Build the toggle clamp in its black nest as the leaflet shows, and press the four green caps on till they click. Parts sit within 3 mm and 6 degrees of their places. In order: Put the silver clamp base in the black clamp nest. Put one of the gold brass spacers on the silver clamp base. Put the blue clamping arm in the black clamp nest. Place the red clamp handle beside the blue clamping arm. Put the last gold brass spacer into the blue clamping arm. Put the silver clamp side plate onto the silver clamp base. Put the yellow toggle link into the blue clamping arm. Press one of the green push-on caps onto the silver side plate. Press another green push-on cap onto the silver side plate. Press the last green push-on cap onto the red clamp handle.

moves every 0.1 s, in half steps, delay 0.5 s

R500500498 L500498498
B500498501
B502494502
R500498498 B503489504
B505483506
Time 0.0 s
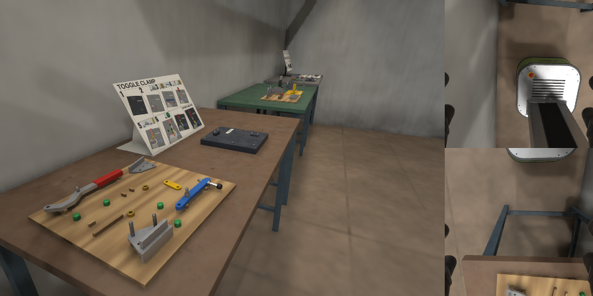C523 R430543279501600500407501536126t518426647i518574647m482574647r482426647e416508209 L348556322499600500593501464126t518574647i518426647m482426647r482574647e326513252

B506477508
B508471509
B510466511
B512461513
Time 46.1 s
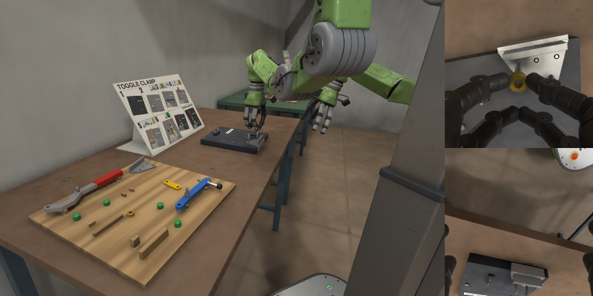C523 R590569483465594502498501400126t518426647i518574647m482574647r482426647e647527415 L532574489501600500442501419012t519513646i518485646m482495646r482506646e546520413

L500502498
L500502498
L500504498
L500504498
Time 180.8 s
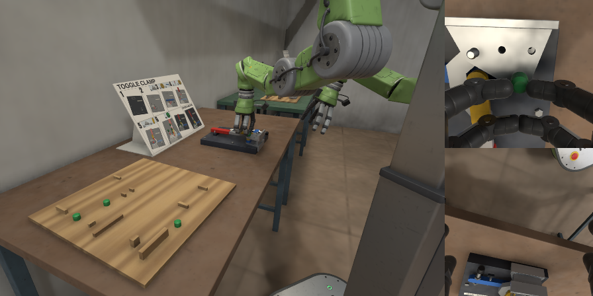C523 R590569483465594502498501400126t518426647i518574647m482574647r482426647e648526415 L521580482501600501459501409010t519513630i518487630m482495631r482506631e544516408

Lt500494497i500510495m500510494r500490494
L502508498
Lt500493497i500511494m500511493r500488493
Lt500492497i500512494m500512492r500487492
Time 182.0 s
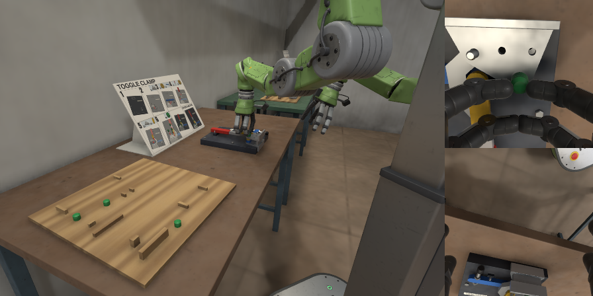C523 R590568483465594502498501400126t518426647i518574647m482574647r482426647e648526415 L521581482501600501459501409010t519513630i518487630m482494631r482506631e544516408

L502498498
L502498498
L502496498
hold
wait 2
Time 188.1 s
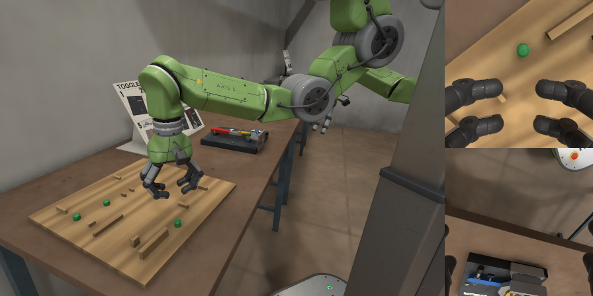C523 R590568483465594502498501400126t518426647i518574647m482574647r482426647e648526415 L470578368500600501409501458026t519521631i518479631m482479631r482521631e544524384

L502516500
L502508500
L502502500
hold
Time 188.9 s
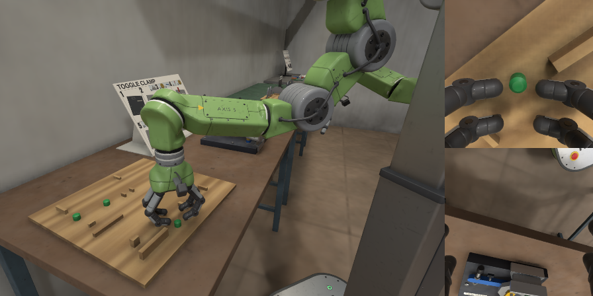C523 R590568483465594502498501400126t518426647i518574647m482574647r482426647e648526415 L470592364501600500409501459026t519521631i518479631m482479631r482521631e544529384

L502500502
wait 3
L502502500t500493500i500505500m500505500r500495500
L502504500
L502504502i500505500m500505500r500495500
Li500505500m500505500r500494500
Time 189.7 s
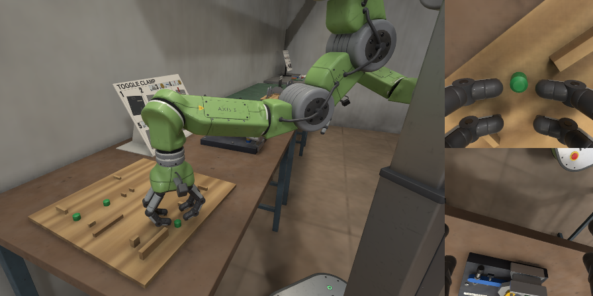C523 R590568483465594502498501400126t518426647i518574647m482574647r482426647e648526415 L470592364501600500409501459026t519521631i518479631m482479631r482521631e544529384

Lt500498500i500505500m500505500r500495500
L500500500i500505500m500505500r500494500
Lt500502500i500501500m500505500r500494500
Lm500505500r500494500
Lm500505500r500494500
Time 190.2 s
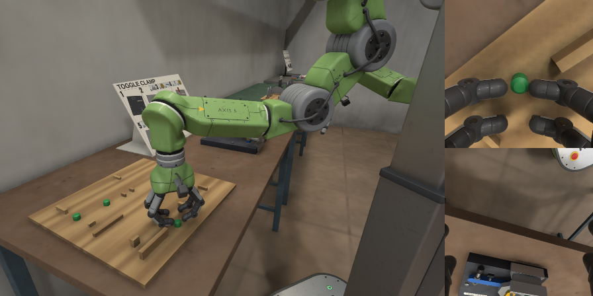C523 R590568483465594502498501400126t518426647i518574647m482574647r482426647e648526415 L471593365501600500409501459015t519514631i518483631m482483631r482517631e544529384

Li500499500m500506500
Lt500497499i500503498m500502498r500498498
Lt500495498i500506497m500504496r500496496
hold
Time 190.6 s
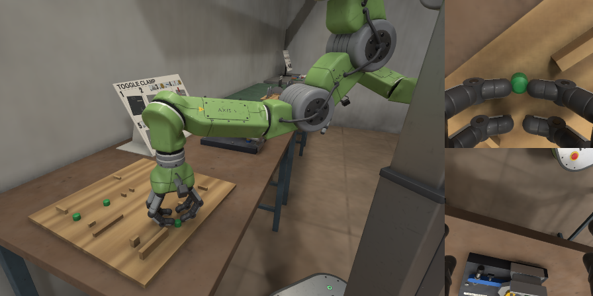C523 R590568483465594502498501400126t518426647i518574647m482574647r482426647e648526415 L470593365501600500409501459012t519514631i518486631m482489631r482511631e544530384

Lt500496498i500506498m500505497r500495497
Lm500504498
hold
hold
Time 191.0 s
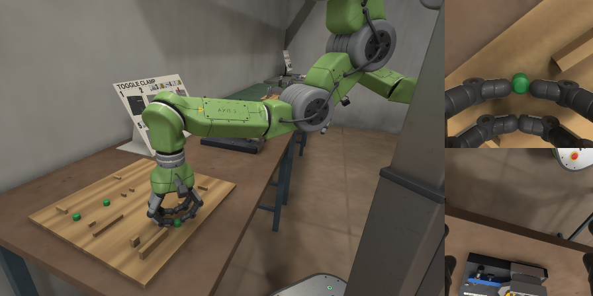C523 R590568483465594502498501400126t518426647i518574647m482574647r482426647e648526415 L470593365501600500409501459013t519515631i518486631m482493631r482506632e544530384

L502496500
L502490500
L500482500
L500476500t500495498i500507497m500505498r500495498
L502468502t500494498i500509496m500507497r500493497
L502462504
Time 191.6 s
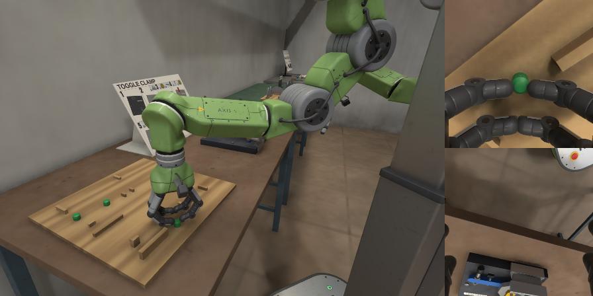C523 R590568483465594502498501400126t518426647i518574647m482574647r482426647e648526415 L470593365501600500409501459010t519514630i518488630m482493629r482506630e544530384

L502458508
L499456516502498500500
L495454530500494500500
L492456544500490500500
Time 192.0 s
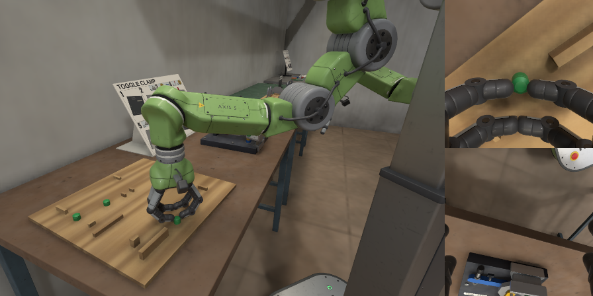C523 R590568483465594502498501400126t518426647i518574647m482574647r482426647e648526415 L470590365501600500409501459010t519514630i518488631m482493630r482505630e544529384

L489462560500488500500
L491474572502488498500
L494484582502486498500
L498492590502486500500
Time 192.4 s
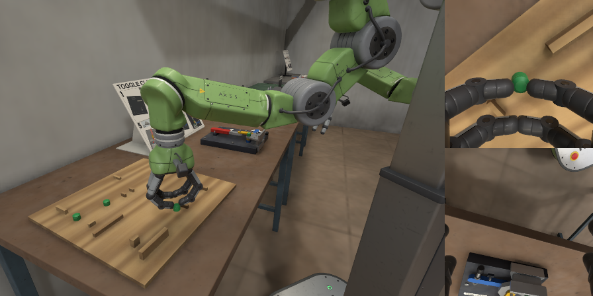C523 R590568483465594502498501400126t518426647i518574647m482574647r482426647e648526415 L470581367500600500409500459009t519514632i518488631m482494630r482505630e545526384

L500496592502484500500
L502498592502484500500
L508502590502484500500
L512502589502486500500
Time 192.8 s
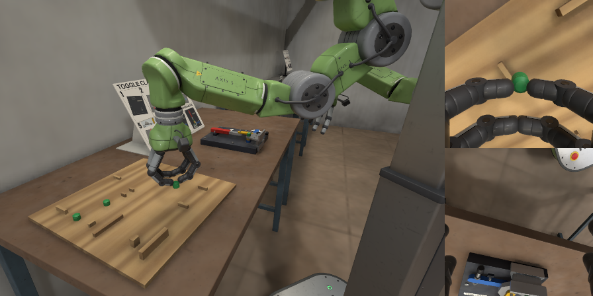C523 R590568483465594502498501400126t518426647i518574647m482574647r482426647e648526415 L468573379500600500412500452009t519514632i518488631m482494630r482505630e544522385

L520500589502486500500
L526496589502486500500
L530496587502486500500
L532498586502486500500
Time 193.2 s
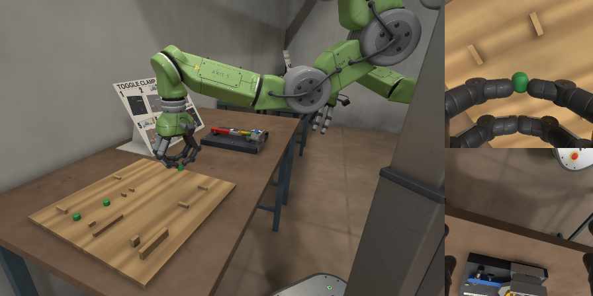C523 R590568483465594502498501400126t518426647i518574647m482574647r482426647e648526415 L468572398501600500419500442009t519514632i518488631m482494630r482505630e543520387

L536500584502484500500
L540500584502484498500
L540498584502486498500
L540496582502486500500
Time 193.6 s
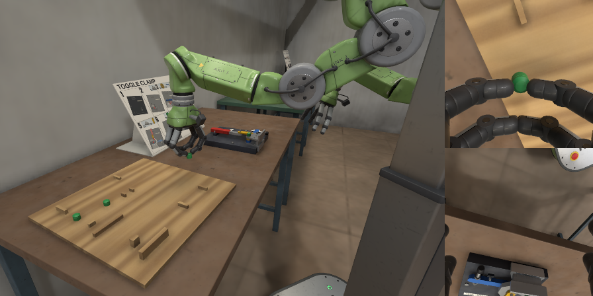C523 R590569483465594502498501400126t518426647i518574647m482574647r482426647e648526415 L471573417500600500425500434009t519514632i518488631m482494630r482505630e543518389

L547498578502486500500
L553498576502486500500
L555498573502486498500
L557498569502486498500
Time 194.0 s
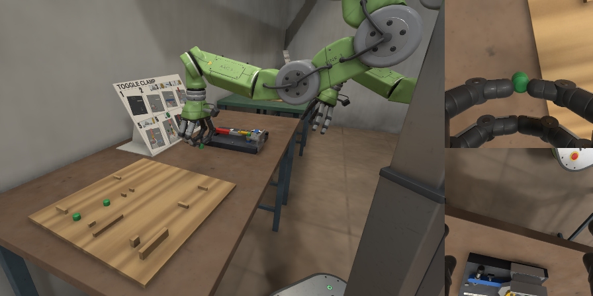C523 R590569483465594502498501400126t518426647i518574647m482574647r482426647e648526415 L479573435500600500433500426009t519514632i518488631m482494630r482505630e542516392

L561498569502486500500t500494495i500508496
L565498567502488500500
L567496563500488498500
L567496557500486498500
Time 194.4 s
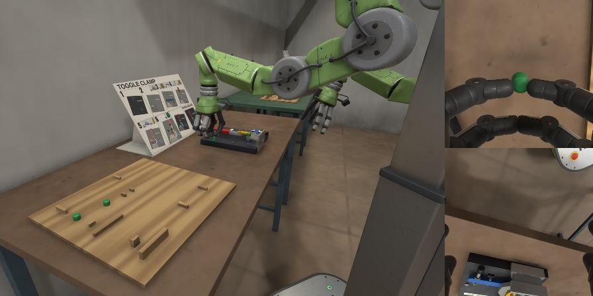C523 R590569483465594502498501400126t518426647i518574647m482574647r482426647e648526415 L488572452500600500441500419009t519514632i518488631m482494630r482505630e541514396

L568498551502486500500
L564500545502488500500
L560502539502490498500
L556504535502490498500
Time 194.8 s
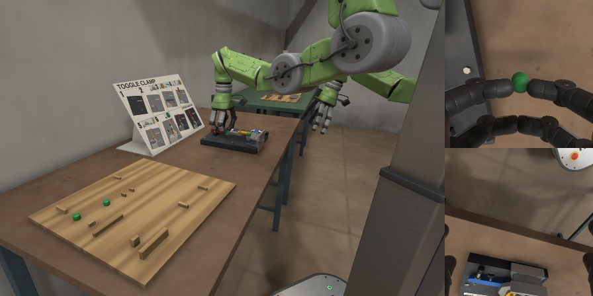C523 R590569483465594502498501400126t518426647i518574647m482574647r482426647e648526415 L501572467500600500449500414010t519514631i518488631m482494630r482505630e542513401

L549504530502492498500
L543506526500492500500
L539506520500494500500
L535508516502496498500
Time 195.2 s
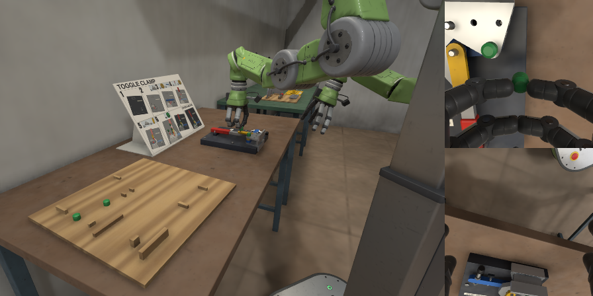C523 R590569483465594502498501400126t518426647i518574647m482574647r482426647e648526415 L515572479500600500458500409010t519514631i518488631m482494630r482505630e543511406

L526510511502496498500
L516512505
L508510502
L502508500
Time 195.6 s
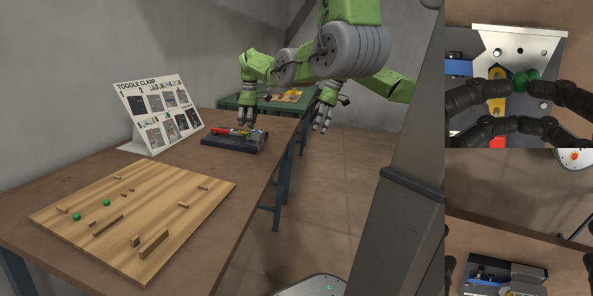C523 R590569483465594502498501400126t518426647i518574647m482574647r482426647e648526415 L525573485500600500464500407010t519514631i518488631m482494630r482505630e545510410

hold
L500502498
hold
hold
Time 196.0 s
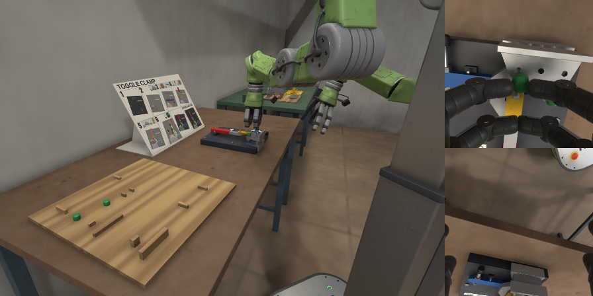C523 R590569483465594502498501400126t518426647i518574647m482574647r482426647e648526415 L531576488500600500467501406010t519513631i518488631m482494630r482505630e546511412

hold
L500498498t500494497i500509495
hold
L498498496
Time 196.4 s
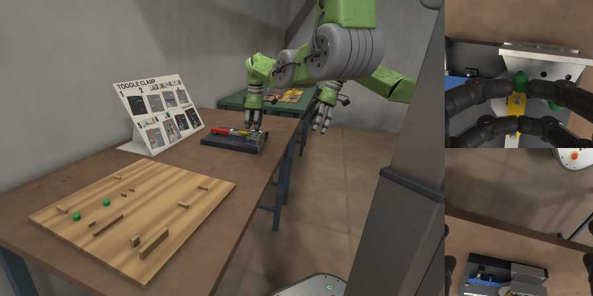C523 R590569483465594502498501400126t518426647i518574647m482574647r482426647e648526415 L531577488501600501467501406010t519513631i518488631m482494630r482505630e546511412

hold
hold
hold
Le500526504
L500500500
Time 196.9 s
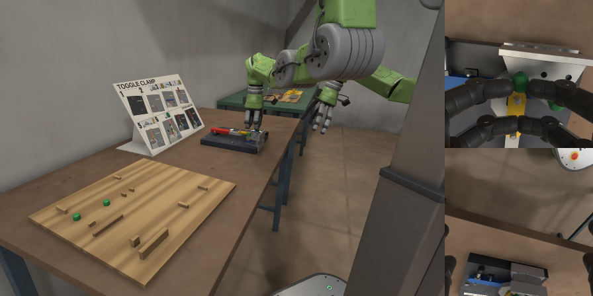C523 R590569483465594502498501400126t518426647i518574647m482574647r482426647e648526415 L531577488501600501467501406010t519514631i518488631m482494630r482505630e546511412

hold
L502502500
hold
L500504498
hold
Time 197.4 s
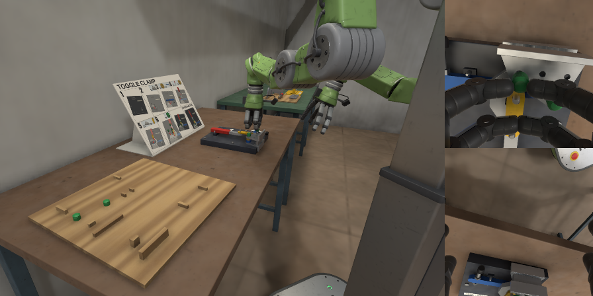C523 R590569483465594502498501400126t518426647i518574647m482574647r482426647e648526415 L531577488501600501467501406010t519514631i518488631m482494630r482505630e546512412

L500502498
L500502498
hold
L500502498
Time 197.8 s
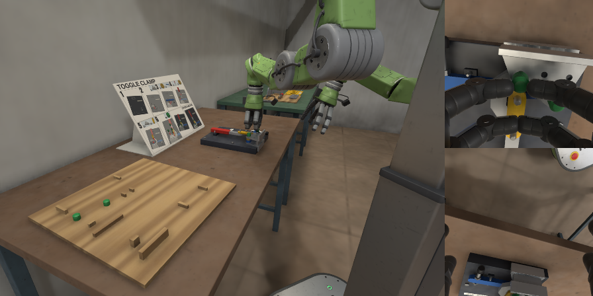C523 R590569483465594502498501400126t518426647i518574647m482574647r482426647e648526415 L531578489501600501467501406010t519514631i518488631m482494630r482505630e546512412

L500502498
L500504498
L502504498
L502504498
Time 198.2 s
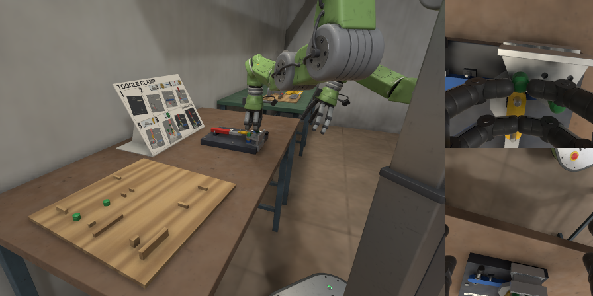C523 R590569483465594502498501400126t518426647i518574647m482574647r482426647e648526415 L531578489501600501467501406010t519514631i518488631m482494630r482505630e546513412

L500504498
L500502498
hold
hold
